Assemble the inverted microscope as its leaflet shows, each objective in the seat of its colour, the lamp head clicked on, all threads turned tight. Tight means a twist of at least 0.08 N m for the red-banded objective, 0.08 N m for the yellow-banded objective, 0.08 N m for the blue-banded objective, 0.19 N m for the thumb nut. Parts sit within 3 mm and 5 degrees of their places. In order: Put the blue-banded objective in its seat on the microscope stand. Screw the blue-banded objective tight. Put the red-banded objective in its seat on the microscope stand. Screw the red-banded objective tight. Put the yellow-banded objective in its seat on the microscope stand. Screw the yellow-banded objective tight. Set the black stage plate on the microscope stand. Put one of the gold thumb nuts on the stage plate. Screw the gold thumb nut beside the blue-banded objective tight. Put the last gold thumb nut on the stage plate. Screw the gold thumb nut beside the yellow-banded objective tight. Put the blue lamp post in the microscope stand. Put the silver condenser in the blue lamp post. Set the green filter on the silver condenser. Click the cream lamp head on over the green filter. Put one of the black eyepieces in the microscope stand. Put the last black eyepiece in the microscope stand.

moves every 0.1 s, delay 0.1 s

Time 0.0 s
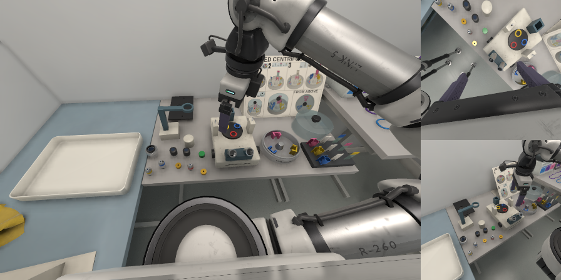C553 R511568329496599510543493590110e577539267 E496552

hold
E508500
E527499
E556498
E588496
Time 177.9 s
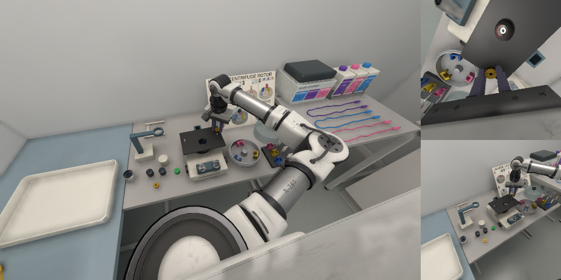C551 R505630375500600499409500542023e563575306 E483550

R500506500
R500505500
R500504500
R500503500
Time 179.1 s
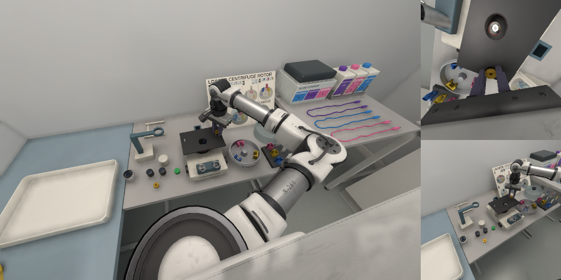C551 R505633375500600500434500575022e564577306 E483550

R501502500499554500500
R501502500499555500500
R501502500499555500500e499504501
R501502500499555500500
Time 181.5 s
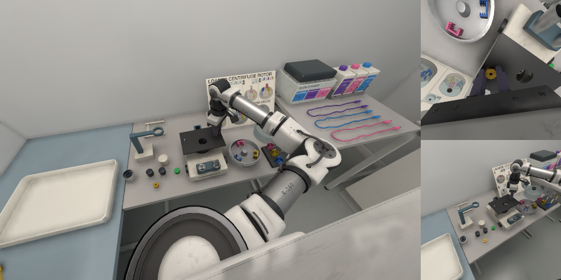C551 R505633375500600500448500414022e563581306 E483550

R501501500500500500510
hold
hold
hold
R500501500500496500500
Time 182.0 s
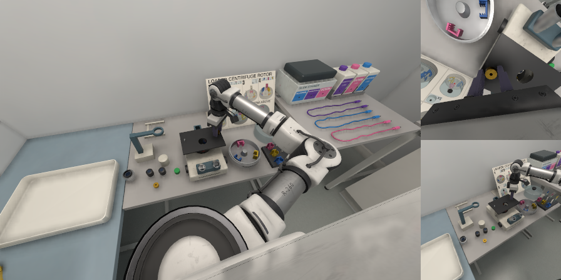C551 R505633375500600500448500414032e563581306 E483550

R500500500500477500500
R500500500500456500500
R500500500500446500500
R500500500500444500500
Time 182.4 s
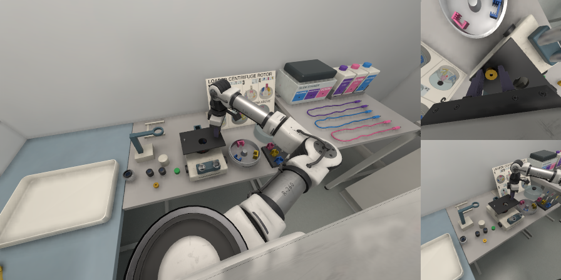C551 R505633375500600500479500402032e563580306 E483550

R500500500500444500500
R500500500500444500500
R500500500500444500500
R500500500501444500500
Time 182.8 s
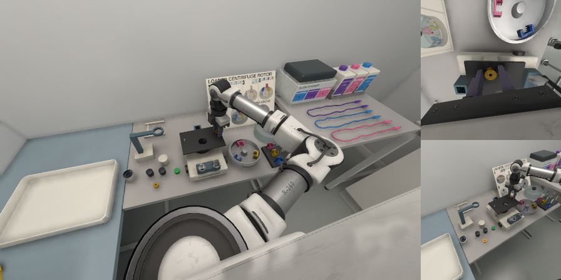C551 R505633375501600499559499419032e563579306 E483550

R500500500501445501500e501502498
R500499500500445500500
R500500500500444500500
R500501500500444500500
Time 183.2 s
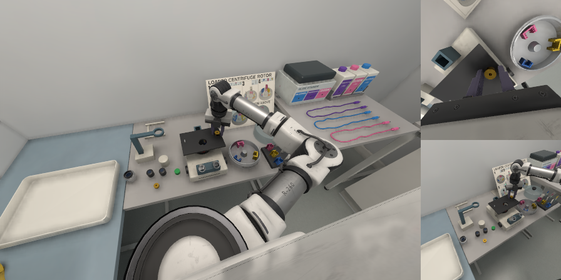C551 R505635375500600500599500488032e563580305 E483550

R500499500500444500500
R500499500501444500500e500502500
R500500500501445500500
R500500500500445500500
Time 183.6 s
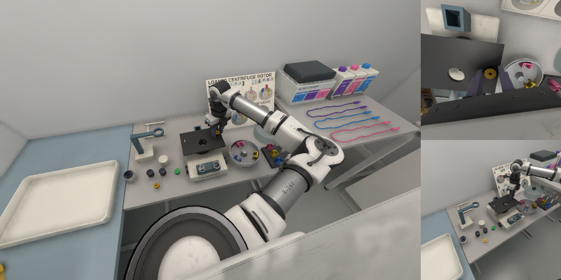C551 R505634375500600500568500573032e564579305 E483550

R500499500500444500500
R500500500500444500500
R500500500500444500500
R500500500500444500500
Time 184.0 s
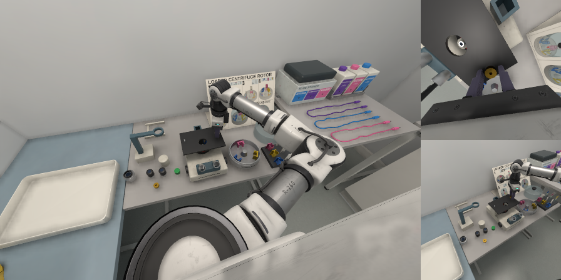C551 R505634375501600500502500600032e564578305 E483550

R500500500500444500500
R500500500500444500500e500502500
R500500500500444500500
R500500500500445500500
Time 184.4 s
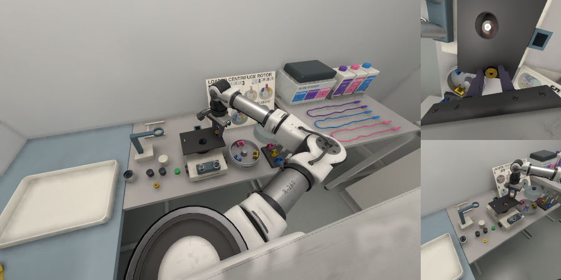C551 R505634375501600500427501568032e564577306 E483550

R500499500500445500500
R500500500500444500500
R500500500500444500500
R500500500500448500500
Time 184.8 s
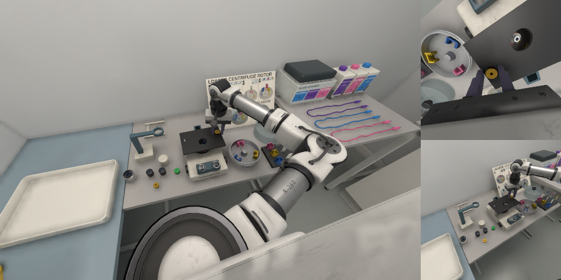C551 R505633375501600500402501482032e564576306 E483550

R500500500500467500500
hold
hold
R500500500500500500500
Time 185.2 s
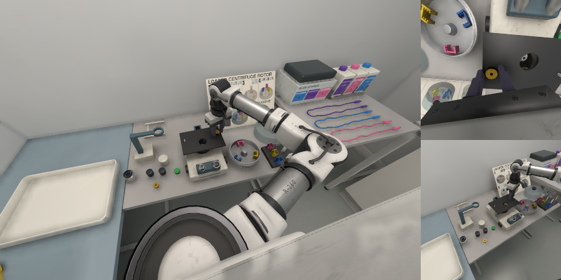C551 R505633375501600500416500445032e564576306 E483550

hold
R500500500500500500468
hold
hold
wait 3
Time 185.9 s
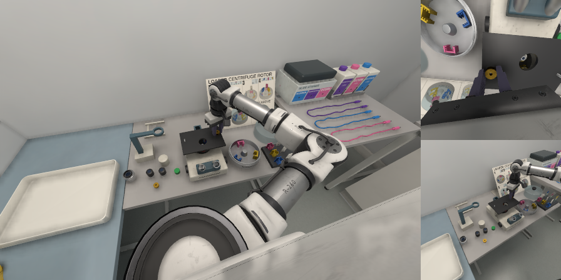C551 R505633375500600500416500445024e564576306 E483550

R500500500500504500500
R500500500500523500500e499504501
R501500500500544500500
R501500500500554500500
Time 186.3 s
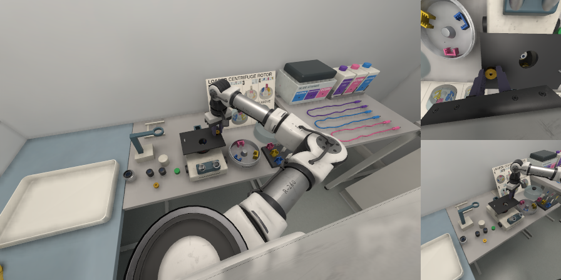C551 R505633375500600500406500466024e564577305 E483550

R501500500500556500500
R501500500500556500500
R501500500499556500500e500502500
R501500500499556500500
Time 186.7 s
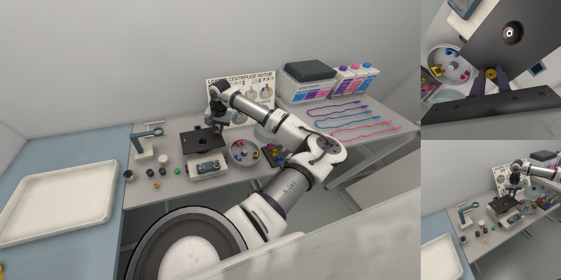C551 R505633375500600500407500537024e564577305 E483550

R501500500500556500500
R501500500500556500500e499502501
R502500500499556500500
R502500500500556500500
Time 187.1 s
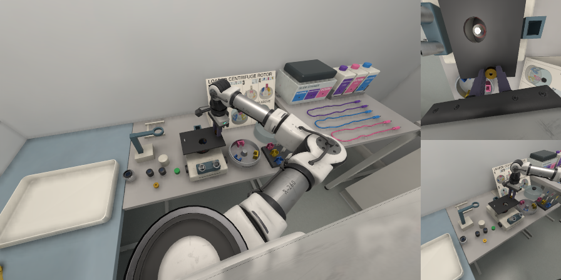C551 R505633375500600500465500594024e564577306 E483550

R502500500499556499500
R502500500499556499500e499503501
R501500500500556500500
R501500500500556500500
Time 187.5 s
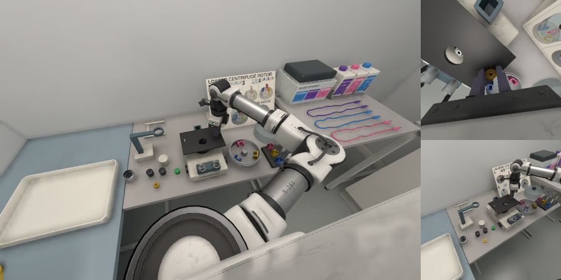C551 R505634375500600500555500584024e564579305 E483550

R502500499499556500500
R502500499499556500500
R501500499499556500500
R501500499499556500500e499504501
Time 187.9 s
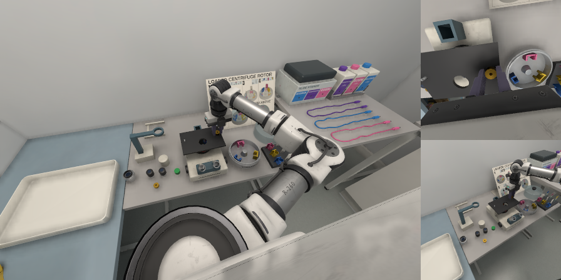C551 R505634375500600500599500516024e564579305 E483550

R501500499499556500500
R501500499499556500500
R501500499499555500500
R501500499499555500500
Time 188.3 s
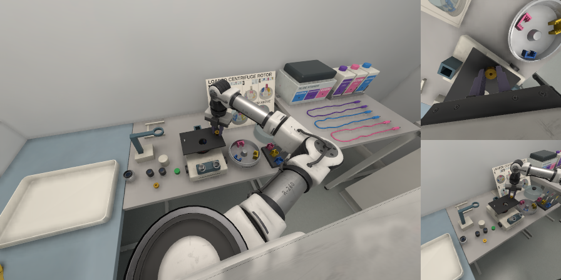C551 R505634375500600500578500437024e564580305 E483550

R501500500499556500500
R501500500499556500500e499505501
R501500500499556500500
R501500500499556500500
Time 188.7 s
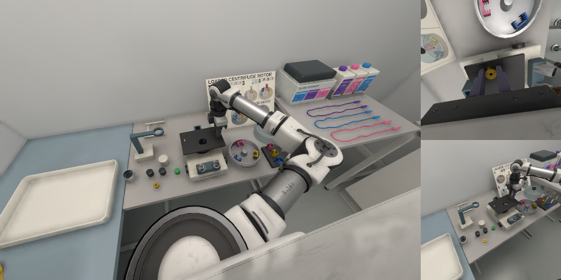C551 R505634375500600500517500401024e563580306 E483550

R501500500500552500500
R501500500500533500500
hold
R501500500500502500500
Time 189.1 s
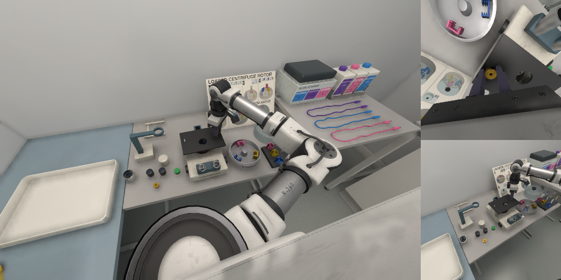C551 R505634375500600500450500413024e564581305 E483550

hold
hold
R501500500500500500510
R501500500500500500508
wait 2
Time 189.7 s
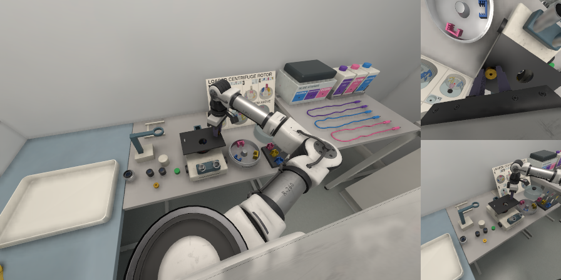C551 R505634375500600500448500415024e564581305 E483550

hold
hold
R499500500500496500500
R500500500500478500500
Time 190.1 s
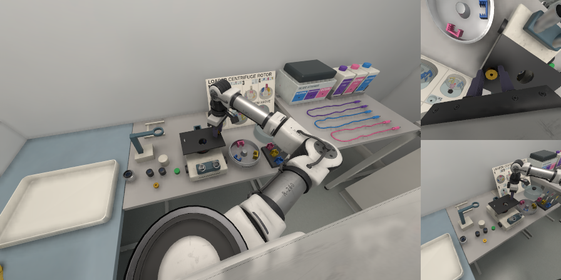C551 R505634375500600500449500414032e564581305 E483550

R500500500500459500500
R500500500500450500500
R499500500500448500500
R500500500500448500500e500501500
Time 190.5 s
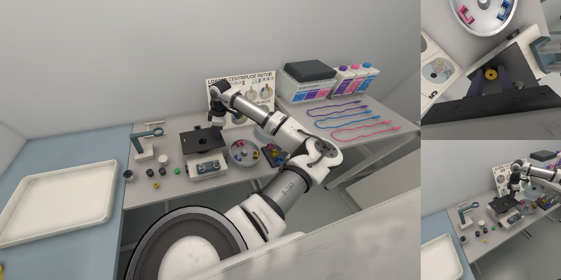C551 R505634375500600500496500400032e564580305 E483550

R500500500500448500500
R500500500501448500500
R500500500501448500500
R500500500500448500500
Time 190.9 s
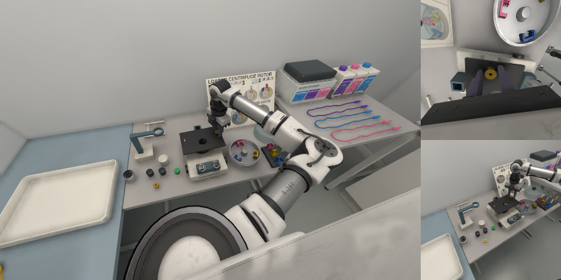C551 R505634375500600500574500433032e564579305 E483550

R500500500500448500500
R500500500500448500500
R500500500500448500500
R500500500501448500500
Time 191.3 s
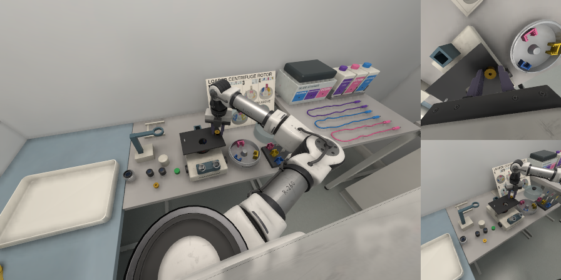C551 R505634375500600499600500494032e563578306 E483550

R500500500501448500500e500502500
R500500500500448500500
R500500500500448500500
R500499500500448500500
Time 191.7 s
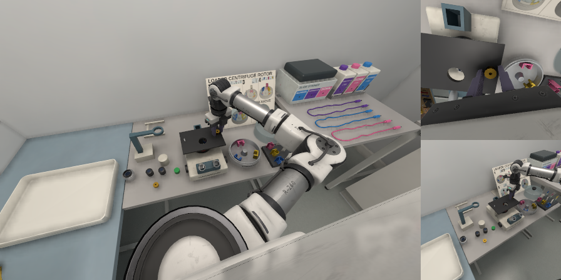C551 R505632375501600500575500566032e564577306 E483550

R500500500500448500500
R500500501500448501500
R500500500500448501500
R500500500500448500500
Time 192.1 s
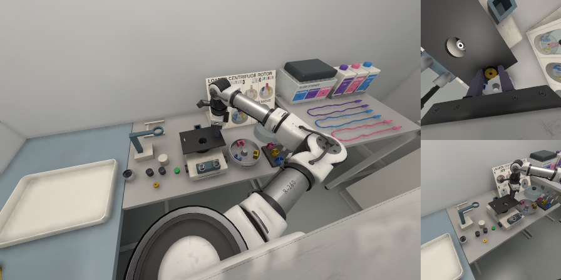C551 R505632375500600500507500600032e564576306 E483550

R500500500501448500500
R500500500501448500500
R500500500500448500500
R500500500500448500500
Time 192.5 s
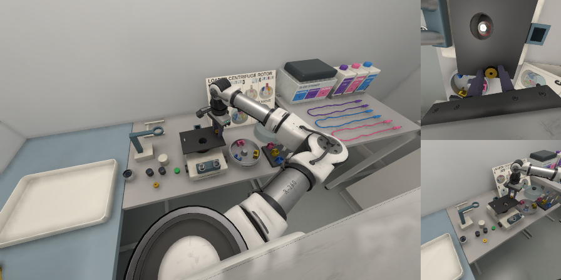C551 R505632375500600500428500569032e564576305 E483550

R500500500500448500500
R500500500500448500500
R500500500500448500500
R500500500501448500500
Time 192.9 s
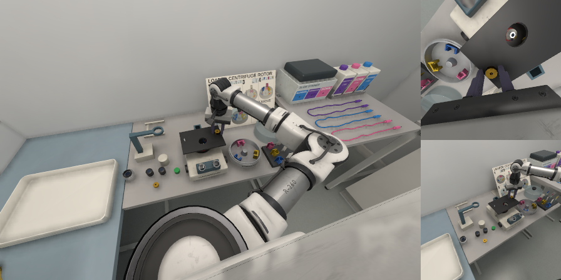C551 R505632375500600499400500499032e564575306 E483550

R500500500501451500500
R500500500500469500500
hold
hold
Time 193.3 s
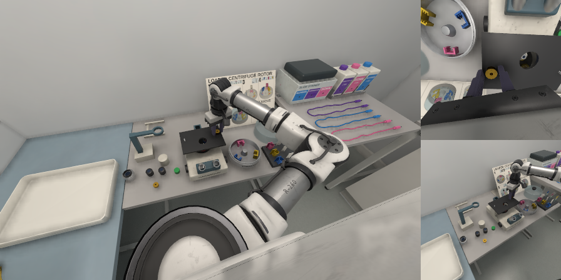C551 R505632375500600500416500445032e564575305 E483550

R500500500500500500500
hold
R500500500500500500468
hold
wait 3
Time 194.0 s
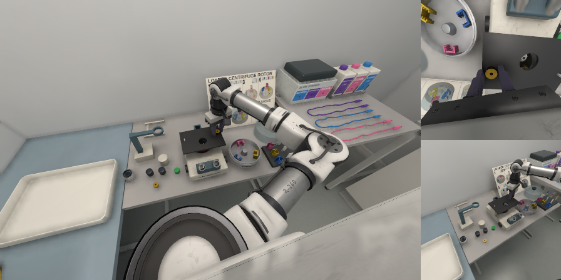C551 R505632375500600499416500445025e564575305 E483550

hold
R501500500500504500500
R501500500500522500500
R501501500500541499500
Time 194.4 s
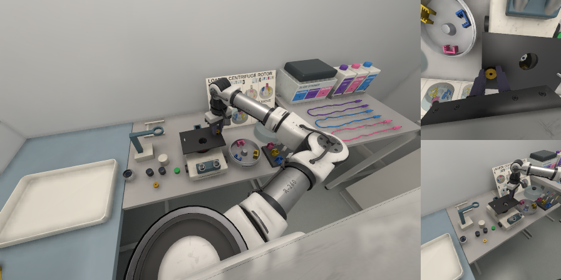C551 R505632375500600499415500447023e564575305 E483550

R501501500500550499500
R501500500500553500500
R501500500500553500500e500501500
R501500500499553500500
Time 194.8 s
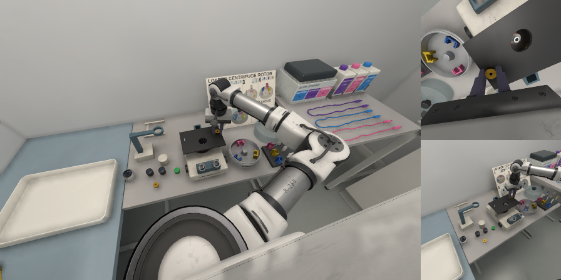C551 R505632375500600500402500521022e564575305 E483550

R501500500499553500500
R501500500500553500500
R501500500500552500500e500501500
R501500500499552500500
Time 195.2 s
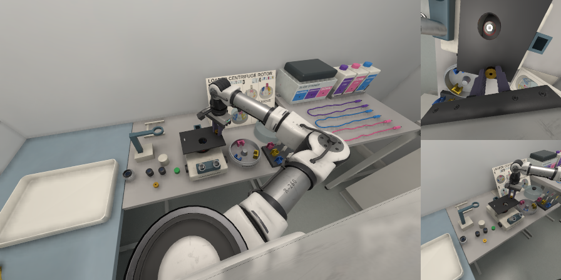C551 R505632375500600500446500584022e564575305 E483550

R501500500499553500500
R501500500499553500500
R501500500499552500500
R501500500499552500500e500500500
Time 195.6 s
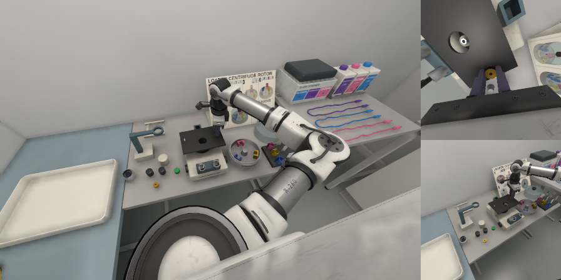C551 R505632375500600500520500598022e564574305 E483550

R501500500499553500500
R501500500499553500500
R501501500499552500500e500501500
R501501500499552500500
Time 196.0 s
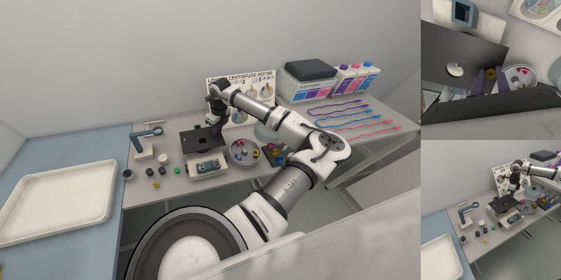C551 R505632375500600500577500564022e564573305 E483550

R501501500499553500500
R501500500499553500500e501500499
R501500500499553500500
R501501500499552500500
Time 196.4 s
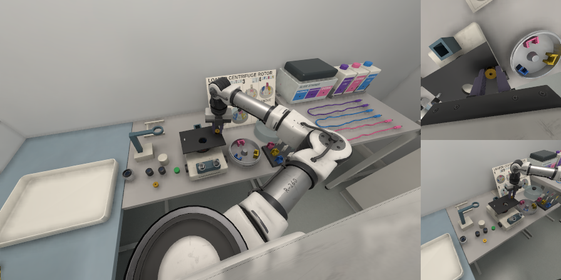C551 R505632375500600500600500491022e564573305 E483550

R501500500499552500500
R501500500499553500500e500501500
R501500500499553500500
R501500500500552500500
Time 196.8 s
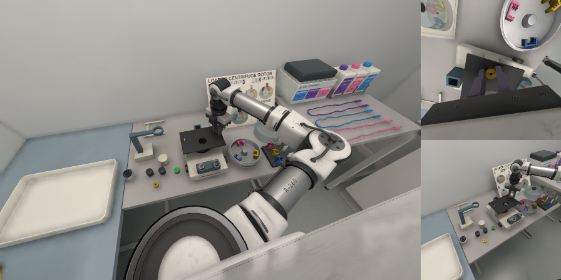C551 R505632375500600500557500418022e564573305 E483550

R501501500499552500500
R501501500499553500500e500499500
R501501500499553500500
R501500500499549500500e501501499
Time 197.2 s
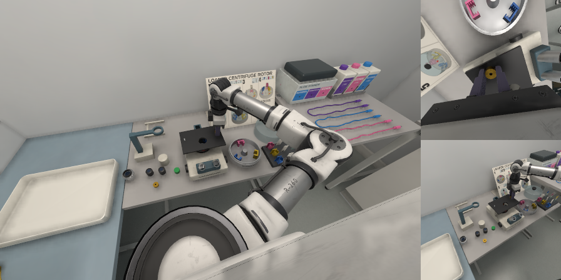C551 R505632375500600500492500400022e564573305 E483550

R501500500499531500500
hold
hold
hold
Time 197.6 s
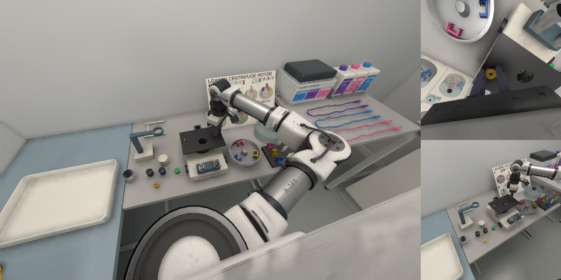C551 R505633375500600500448500414022e564574305 E483550

R501500500499500500510
hold
hold
hold
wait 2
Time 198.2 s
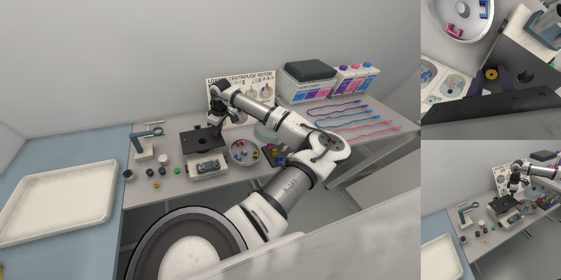C551 R505633375500600500448500415032e564574305 E483550

R499500500500487500500
R499500500501465500500
R500500500501450500500
R500500500500445500500
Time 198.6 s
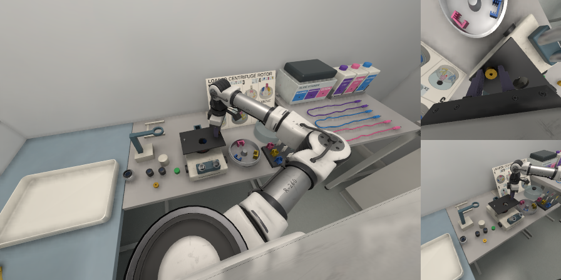C551 R505633375500600500490500401032e564574305 E483550

R500500500500445500500
R500500500500444500500
R500500500501444500500
R500500500501444500500e500504500
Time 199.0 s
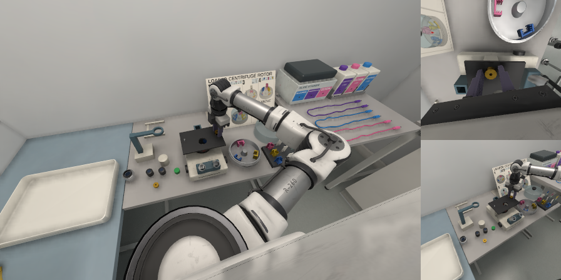C551 R505633375500600500566500425032e564574305 E483550

R500500500500444500500
R500500500500444500500
R500500500501445500500
R500500500501445500500
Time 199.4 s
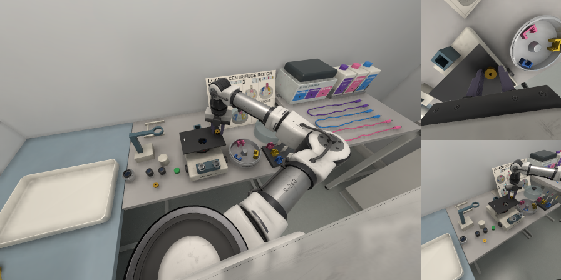C551 R505632375500600500599500489032e564574305 E483550

R500500500500444500500
R500500500500444500500
R500500500500444500500
R500500500500444500500
